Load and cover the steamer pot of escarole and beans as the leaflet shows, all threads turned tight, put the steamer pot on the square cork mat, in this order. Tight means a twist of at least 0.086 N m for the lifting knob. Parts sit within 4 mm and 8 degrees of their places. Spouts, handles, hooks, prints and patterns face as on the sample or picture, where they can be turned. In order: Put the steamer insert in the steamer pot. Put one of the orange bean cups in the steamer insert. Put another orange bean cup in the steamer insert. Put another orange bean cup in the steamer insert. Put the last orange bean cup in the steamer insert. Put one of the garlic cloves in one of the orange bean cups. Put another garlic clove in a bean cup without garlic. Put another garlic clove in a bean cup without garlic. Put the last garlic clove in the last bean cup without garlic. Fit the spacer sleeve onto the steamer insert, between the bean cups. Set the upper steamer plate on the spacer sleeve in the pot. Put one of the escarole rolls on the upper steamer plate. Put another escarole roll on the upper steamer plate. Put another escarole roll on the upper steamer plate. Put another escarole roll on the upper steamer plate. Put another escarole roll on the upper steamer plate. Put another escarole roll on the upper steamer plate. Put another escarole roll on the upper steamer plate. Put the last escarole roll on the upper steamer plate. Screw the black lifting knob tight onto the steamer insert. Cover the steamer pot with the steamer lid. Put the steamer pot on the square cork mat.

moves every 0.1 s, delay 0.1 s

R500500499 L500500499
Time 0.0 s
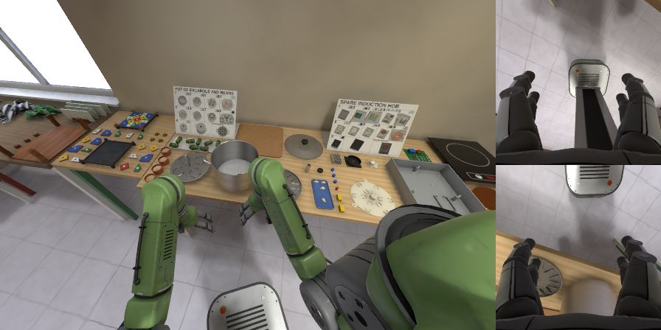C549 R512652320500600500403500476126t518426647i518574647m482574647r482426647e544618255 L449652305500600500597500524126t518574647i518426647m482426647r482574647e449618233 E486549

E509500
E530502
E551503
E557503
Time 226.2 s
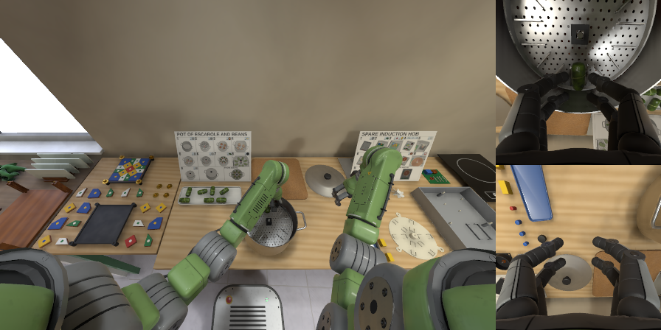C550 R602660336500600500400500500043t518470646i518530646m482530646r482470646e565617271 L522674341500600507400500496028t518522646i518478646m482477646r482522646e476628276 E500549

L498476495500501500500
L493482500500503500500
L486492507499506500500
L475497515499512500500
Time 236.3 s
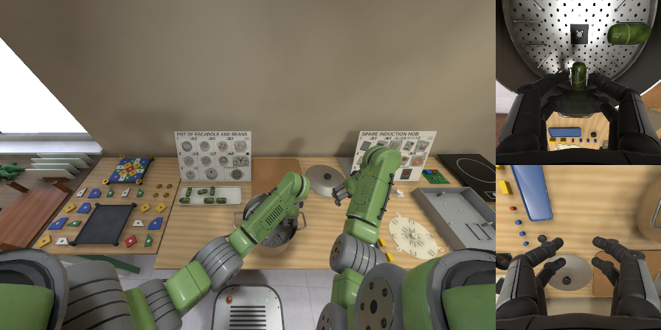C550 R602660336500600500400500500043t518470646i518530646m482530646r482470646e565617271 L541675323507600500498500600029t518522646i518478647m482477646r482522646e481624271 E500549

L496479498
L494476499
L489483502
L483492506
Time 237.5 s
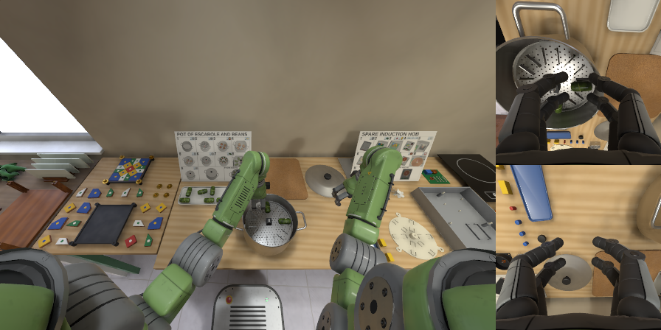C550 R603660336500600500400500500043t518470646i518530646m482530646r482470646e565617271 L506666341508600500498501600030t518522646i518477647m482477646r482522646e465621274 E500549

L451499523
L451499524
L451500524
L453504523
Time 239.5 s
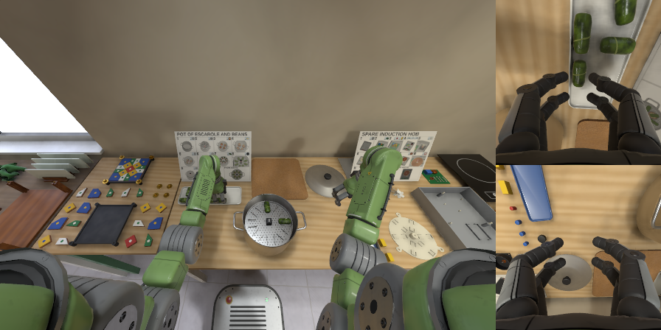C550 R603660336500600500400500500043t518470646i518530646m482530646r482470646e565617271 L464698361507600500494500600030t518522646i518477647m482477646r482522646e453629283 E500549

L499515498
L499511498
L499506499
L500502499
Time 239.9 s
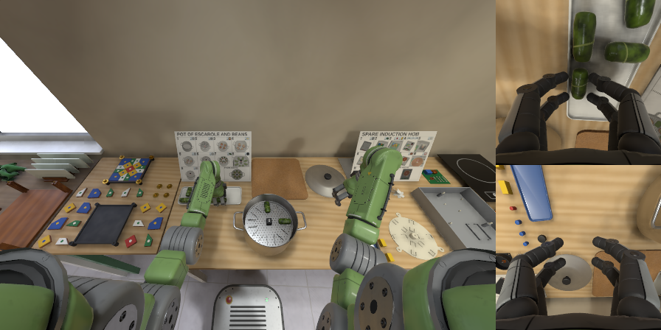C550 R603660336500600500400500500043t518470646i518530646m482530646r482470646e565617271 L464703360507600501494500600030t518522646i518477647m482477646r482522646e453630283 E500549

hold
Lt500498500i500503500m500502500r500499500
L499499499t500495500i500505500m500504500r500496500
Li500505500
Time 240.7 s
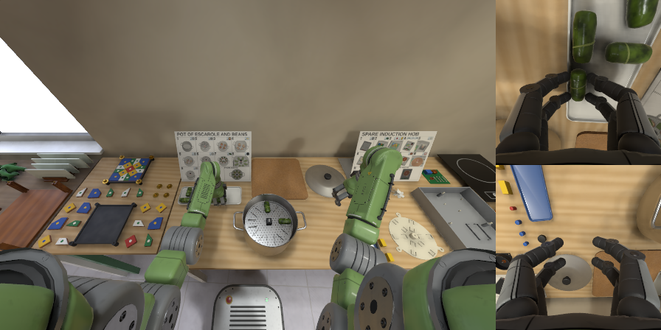C550 R603660336500600500400500500043t518470646i518530646m482530646r482470646e565617271 L464703360507600501494500600022t518519647i518481647m482481646r482519646e453630283 E500549

L499495499t500494498i500508497m500506498r500494498
L500489499i500506498m500504499r500496499
L500481499t500496499i500505499r500497500
L500475499
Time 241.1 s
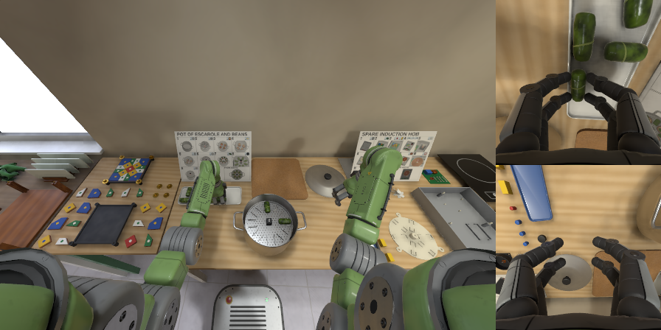C550 R603660336500600500400500500043t518470646i518530646m482530646r482470646e565617271 L464699360507600501494499600021t518518646i518482646m482482646r482518646e453629283 E500549

L499478499
L499484499m500503499
L499492499
hold
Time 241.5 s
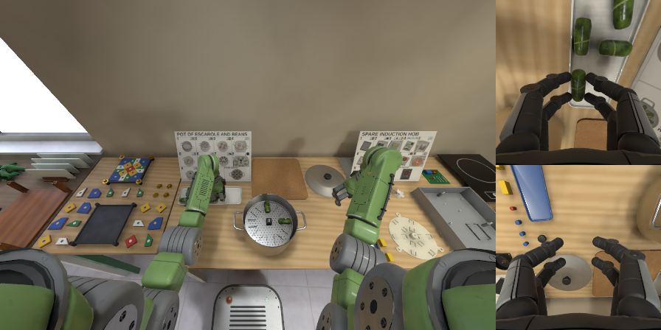C550 R603660336500600500400500500043t518470646i518530646m482530646r482470646e565617271 L464692360507600501494499600020t518518646i518482646m482482646r482518646e453627283 E500549

hold
hold
L500493498
L501485498
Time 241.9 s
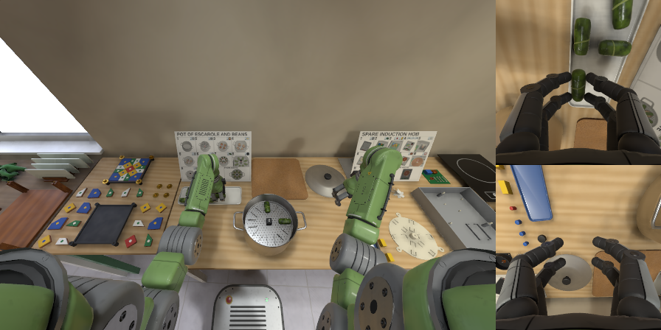C550 R603660336500600500400500500043t518470646i518530646m482530646r482470646e565617271 L464690360507600501494500600020t518518646i518482646m482482646r482518646e453627282 E500549

L505473495500501500500
L510463492500503500500
L518458487500506500500
L525459483499508500500t500496499r500497499
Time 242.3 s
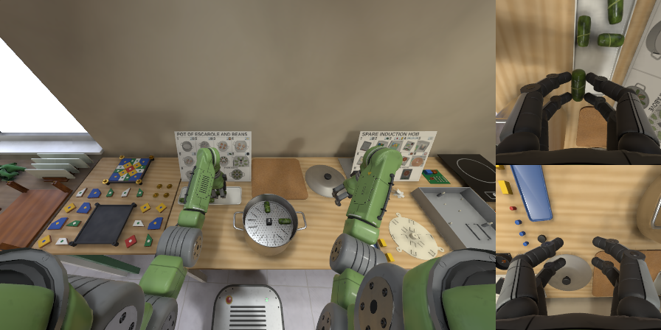C550 R603660336500600500400500500043t518470646i518530646m482530646r482470646e566617271 L468677357507600501498499600020t518518646i518482646m482482646r482517646e455623280 E500549

L531463478499510500500t500495498i500505498m500504499r500496498
L535470475499511500500i500506498
L539481472499512500500
L542491470499513500500m500505499e511494486
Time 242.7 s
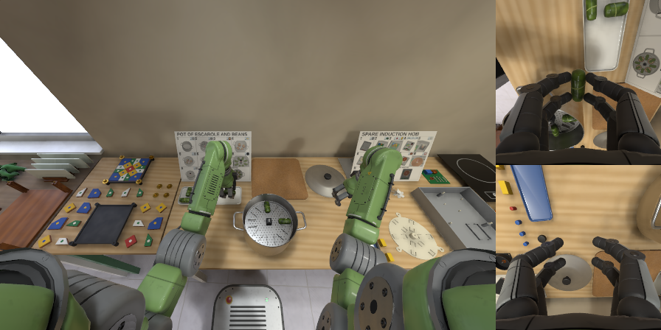C550 R603660336500600500400500500043t518470646i518530646m482530646r482470646e565617271 L483664347506600500514499599019t518517646i518482646m482482646r482517645e459619275 E500549

L543497469499514500500e511496486
L543499469499514500500
L543499469500514499500
L543500469500514499500t500497499i500505499m500503499r500498500
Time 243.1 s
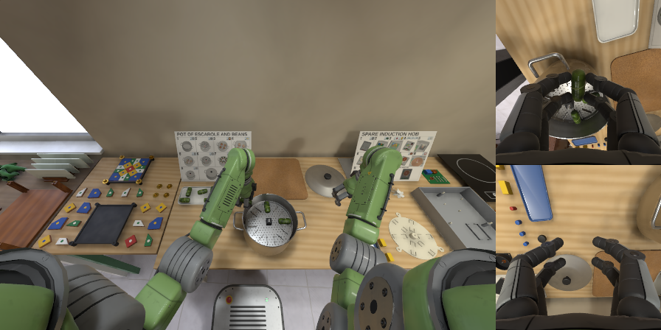C550 R603660336500600500400500500043t518470646i518530646m482530646r482470646e565617271 L505663332505600498537500593019t518517646i518482646m482483646r482517645e464618269 E500549

L543500470499514499500t500496499i500506499m500504499r500497500
L542499470499514499500i500506498r500496499
L542499470500514499500
L541500470500513499500
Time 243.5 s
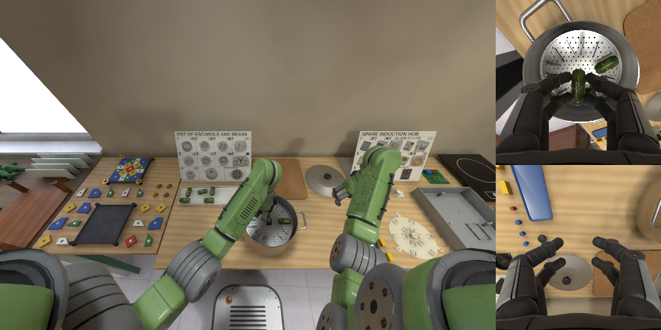C550 R603660336500600500400500500043t518470646i518530646m482530646r482470646e565617271 L522663321505600497554500584019t518518646i518483646m482483646r482517646e470618266 E500549

L537504473499512499500
L531510477499510499500
L520521485500506499500
L509529492500503499500
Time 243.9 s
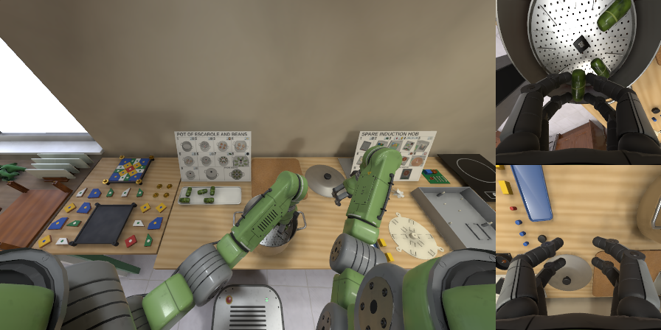C550 R602660336500600500400500500043t518470646i518530646m482530646r482470646e565617271 L535669312504600496566501576019t518517646i518483646m482483646r482517646e475620265 E500549

L502527496
L499518499
L499508500t500496499i500504499m500503499r500498499
L498502499t500497499i500503499
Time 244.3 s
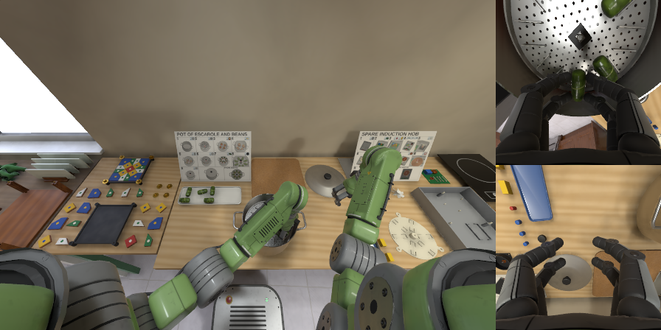C550 R602660336500600500400500500043t518470646i518530646m482530646r482470646e565617271 L536677311505600495566501575019t518517646i518482646m482483646r482517646e475624264 E500549

hold
Li500504499
hold
L500502498500499500500
L500505497500498500500
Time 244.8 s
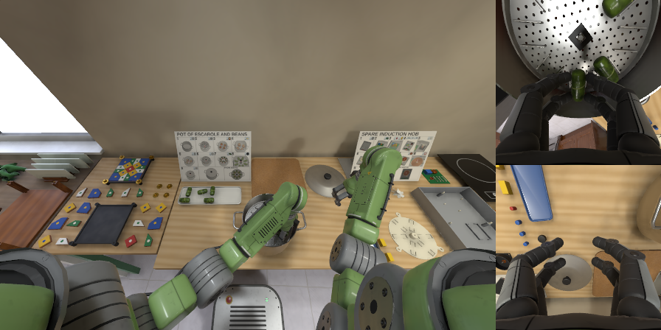C550 R602660336500600500400500500043t518470646i518530646m482530646r482470646e565617271 L536678311505600495566500575020t518518646i518482646m482483646r482517646e475625264 E500549

L500506496501498500500
L499507497501498500500
L499506498
L499505499t500498499i500503499m500502499r500498500
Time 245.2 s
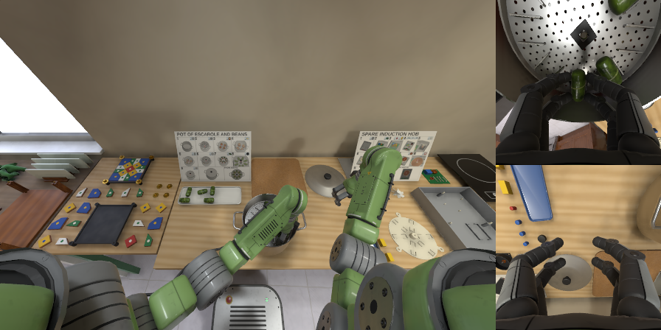C550 R602660336500600500400500500043t518470646i518530646m482530646r482470646e565617271 L536681310505600496564500577020t518518646i518482646m482483646r482517646e474626263 E500549

L499503499t500499500i500501500m500501500r500499500
Lt500501500i500499500m500499500r500501500
Lt500501500i500498500m500499500r500501500
Lt500502500i500498500m500498500r500502500
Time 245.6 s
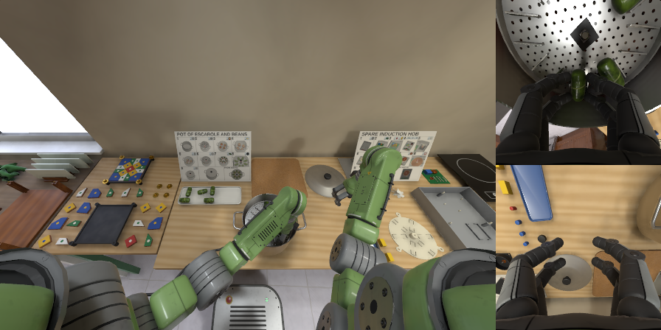C550 R602660336500600500400500500043t518470646i518530646m482530646r482470646e565617271 L536682310505600496564500577022t518519647i518481647m482482646r482518646e474627263 E500549

Lt500503500i500497500m500497500r500503500
hold
hold
L499499499m500498500
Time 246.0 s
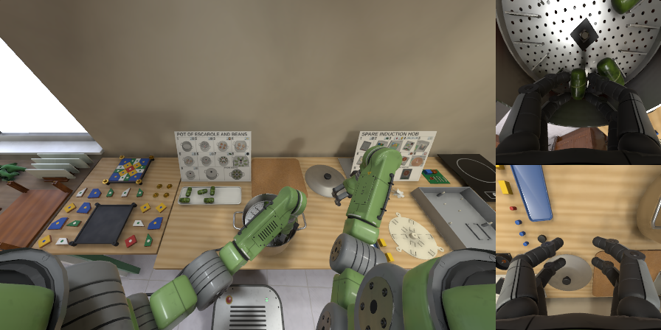C550 R602660336500600500400500500043t518470646i518530646m482530646r482470646e565617271 L536682310505600496564500577028t518522647i518478647m482479646r482521646e474627263 E500549

L499495499r500501501
L499490499
L499487499
L499487499
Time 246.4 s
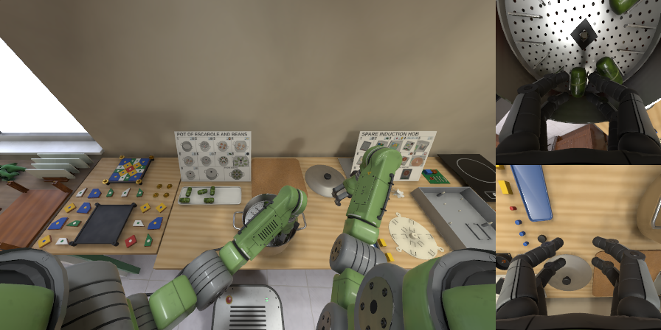C550 R602660336500600500400500500043t518470646i518530646m482530646r482470646e565617271 L536679310505600496564500577028t518522647i518478647m482478646r482522647e474626263 E500549

L499492498t500501500
hold
L499499499
hold
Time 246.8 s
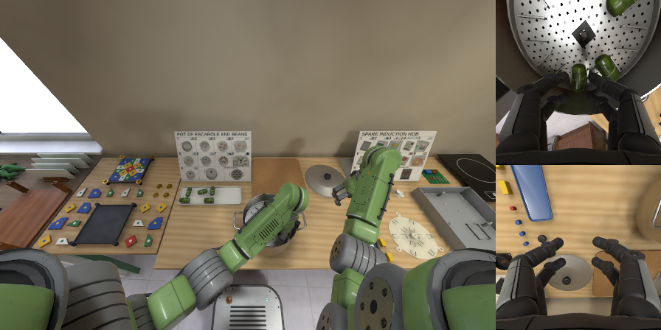C550 R602660336500600500400500500043t518470646i518530646m482530646r482470646e565617271 L536676310505600496564500577029t518523647i518478647m482478646r482522647e475625263 E500549

L499498499
L499493499
L499486499i500499500r500501500
L497479501
L495476503
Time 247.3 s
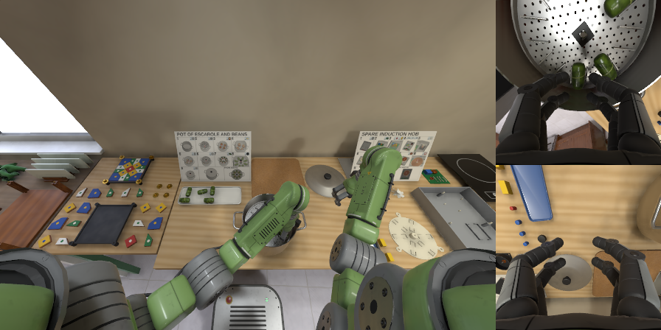C550 R602660336500600500400500500043t518470646i518530646m482530646r482470646e565617271 L536671310505600496564500577030t518523647i518477647m482478646r482523647e475622264 E500549

L490483506500502500500
L484492510500504500500
L474497517500507500500
L464499524500510500500
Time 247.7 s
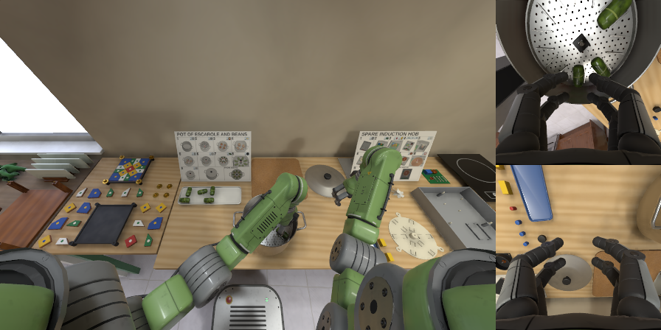C550 R602660336500600500400500500043t518470646i518530646m482530646r482470646e565617271 L531666314505600496567500574030t518523647i518477647m482478646r482523647e472620265 E500549

L458500528500512500500
L455500530500512501500e487490508
L454500531500512501500
L455499530501513501500
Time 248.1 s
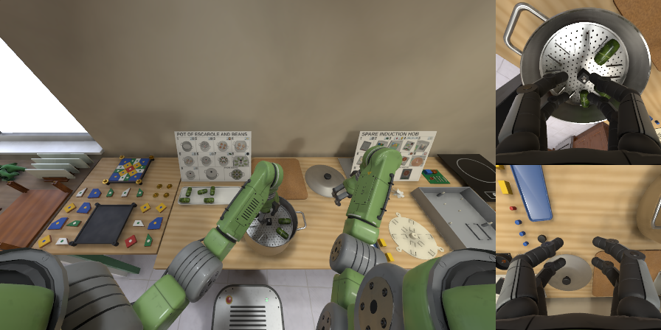C550 R603660336500600500400500500043t518470646i518530646m482530646r482470646e565617271 L513666327504600494579500562030t518523647i518477647m482478646r482523647e467616268 E500549

L456499530501513500500
L456500530500513500500
L455500531500513501500
L455500531501512501500
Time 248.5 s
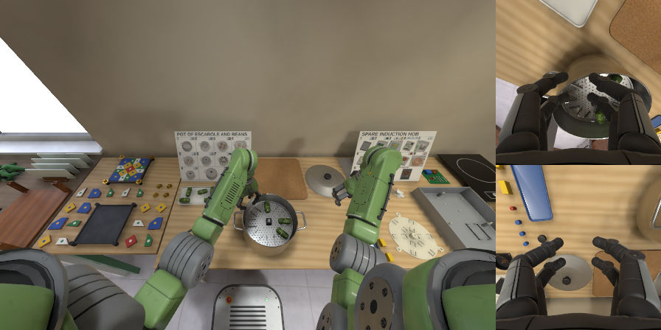C550 R603660336500600500400500500043t518470646i518530646m482530646r482470646e565617271 L494666341504600493589500545030t518523647i518477647m482478646r482523647e462613275 E500549

L455503530501512500500
L456507529501512500500
L457513529501512501500
L458519528501512501500
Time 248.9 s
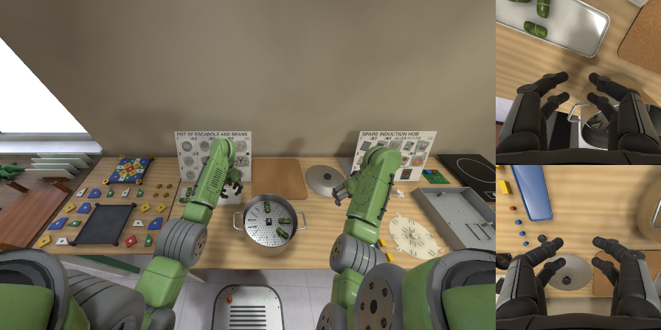C550 R603660336500600500400500500043t518470646i518530646m482530646r482470646e565617271 L475669354502600493596500528030t518523647i518477647m482478646r482523647e458611284 E500549

L461524527501512500500
L463527525501511500500
L466528523501509500500
L470525521501508500500
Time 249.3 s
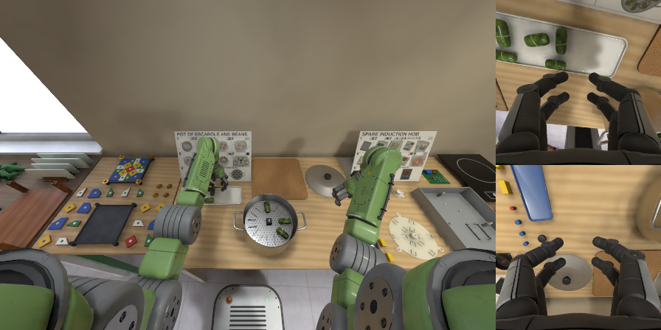C550 R603660336500600500400500500043t518470646i518530646m482530646r482470646e565617271 L456681367501600492600500510030t518523647i518477647m482478646r482523647e452611295 E500549

Re500499501 L478518515501506500500e492504518
L487511508501504500500
L494504503
hold
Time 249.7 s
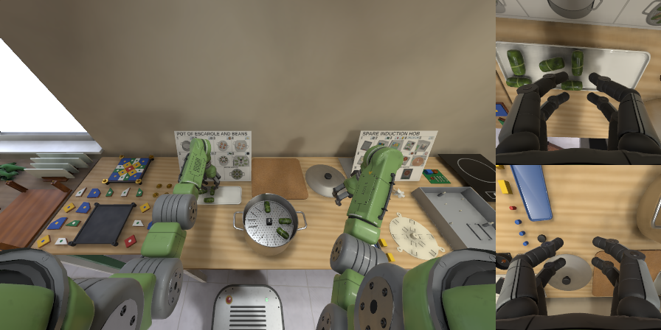C550 R603659336500600500400500500043t518470646i518530646m482530646r482470646e566616270 L450686372501600492600499503030t518523647i518477647m482478646r482523647e450611300 E500549

hold
hold
L500500499
hold
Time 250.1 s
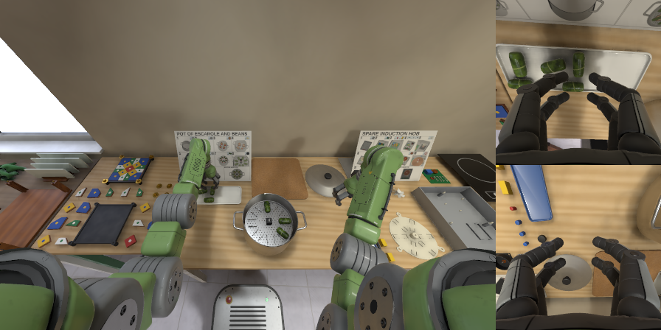C550 R603659336500600500400500500043t518470646i518530646m482530646r482470646e565616271 L449686372501600493600500503030t518523647i518477647m482478646r482523647e450612300 E500549

L500500499
L500500499
hold
hold
L500504500500501500500
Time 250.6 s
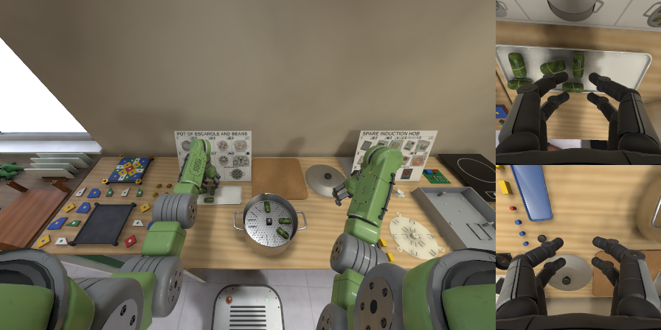C550 R603659336500600500400500500043t518470646i518530646m482530646r482470646e565616271 L450686372501600493600500503030t518523647i518477647m482478646r482523647e450612300 E500549

L501511502
L502518504
L501522505501501501500
L501520504
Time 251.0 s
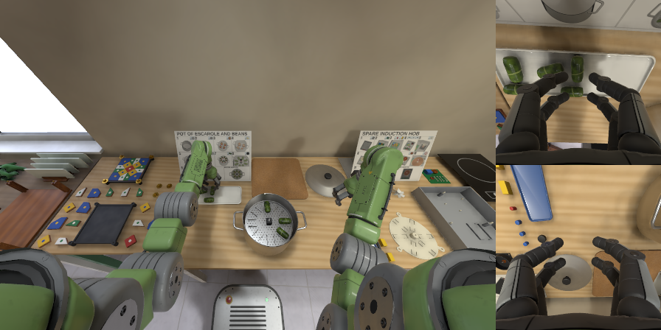C550 R603659336500600500400500500043t518470646i518530646m482530646r482470646e565616271 L450693374500600492600500502030t518523647i518477647m482478646r482523647e450613304 E500549

L500516501
L500511499
L500509498
L501506499
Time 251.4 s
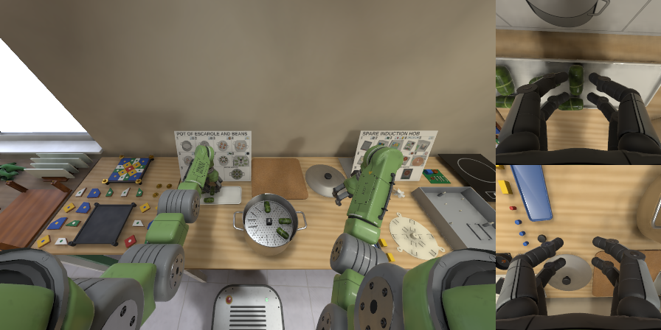C550 R603659336500600500400500500043t518470646i518530646m482530646r482470646e565616271 L451700375499600493600501501030t518523647i518477647m482478646r482523647e450614305 E500549

L502505499
L502504499
L502503499
L501501499
